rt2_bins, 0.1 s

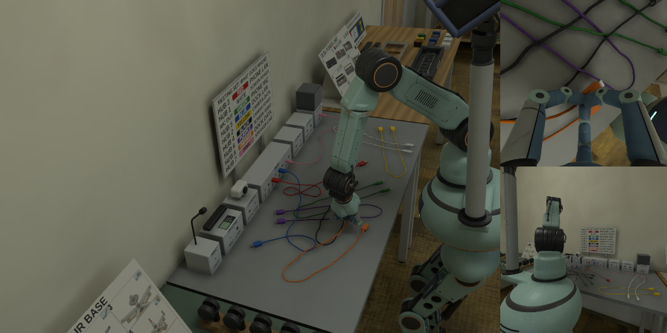R 297 153 835, -2 -41 -91, -89 -41 21, 1, tips 0 -8 132, 6 4 129, -8 7 132. Base. Camera -65 1486 1977, 40 -73 -55, -90 -42 -9

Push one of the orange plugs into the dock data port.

0 128 128 128 128 128 128 255 128 128 128 128 128 128 128 128 128 128 128 128
